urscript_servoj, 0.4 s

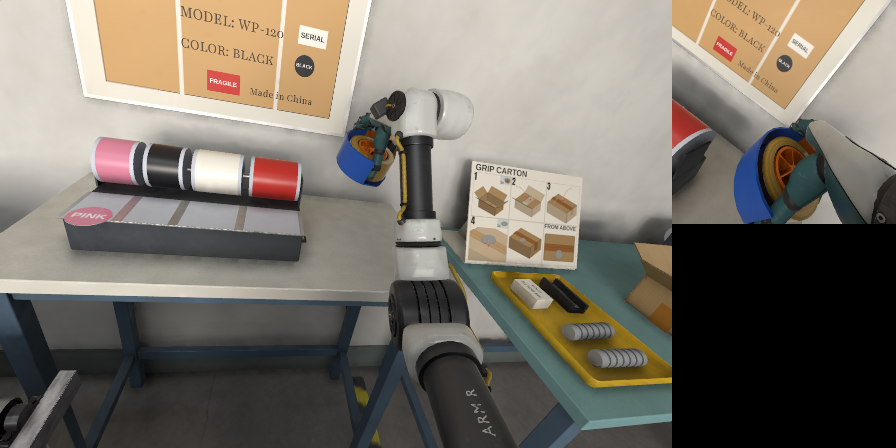R joints 88 43 74 27 -83 3, 657 -585 210, 45 -9 -89, 83 -33 46, 96, tips 18 -19 119, 22 113 118, 5 116 119, -12 121 113, -28 112 97. Torso joints 130. Base. Head -42 16. Camera 209 -68 383, 60 -64 -47, -64 -74 19
servoj([1.5280, 0.7487, 1.2880, 0.4712, -1.4476, 0.0461])
rq_move(0)
set_thumb([0.018, -0.019, 0.119])
set_index([0.022, 0.113, 0.118])
set_middle([0.005, 0.116, 0.119])
set_ring([-0.012, 0.121, 0.113])
set_little([-0.028, 0.112, 0.097])
set_torso([0.130])
set_base([0.000, 0.000, 0.0000])
set_head([-0.7342, 0.2798])

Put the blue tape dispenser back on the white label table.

servoj([1.4451, 0.7028, 1.1688, 0.3999, -1.5209, -0.0262])
set_thumb([0.016, 0.007, 0.126])
set_index([0.022, 0.095, 0.123])
set_middle([0.005, 0.105, 0.120])
set_ring([-0.011, 0.112, 0.116])
set_base([0.000, 0.000, -0.0007])
set_head([-0.7359, 0.2798])
